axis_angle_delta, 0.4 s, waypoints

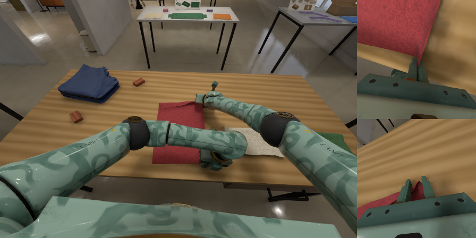R 708 -84 866, 74 16 -66, 6 -98 -17, 28. L 308 -89 865, -1 25 -97, 0 -97 -25, 3. Base. Camera 122 6 1421, 60 5 -80, 8 -100 0

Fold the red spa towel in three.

right position: 1.4 0.3 1.1; rotation: -0.65 -0.75 -0.12 5.5
left position: 0.0 0.0 0.0; rotation: 0.17 0.78 -0.60 0.3; gripper: 0.4
base: 0.0 0.0 0.0
